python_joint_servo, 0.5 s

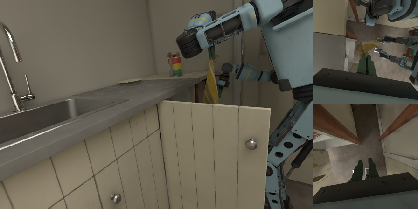R joints 16 2 -15 114 -1 -95 10, 394 -170 752, 26 3 -97, 9 -100 -1, 17. L joints 88 21 -63 119 82 -104 0, 367 23 1038, 0 -21 -98, -100 3 0, 3. Torso joints 469. Base. Camera 7 1023 1064, 62 -74 -26, -78 -61 -12
right.servo_j([0.271, 0.038, -0.264, 1.985, -0.015, -1.666, 0.177])
right.gripper.move(0.017)
left.servo_j([1.539, 0.363, -1.095, 2.073, 1.428, -1.812, 0.000])
left.gripper.move(0.003)
torso.move(0.469)
base.move(0.000, 0.000, 0.000)

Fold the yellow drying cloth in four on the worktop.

right.servo_j([0.270, 0.038, -0.264, 1.982, -0.014, -1.664, 0.177])
left.servo_j([1.553, 0.368, -1.101, 2.075, 1.441, -1.808, -0.008])
left.gripper.move(0.006)
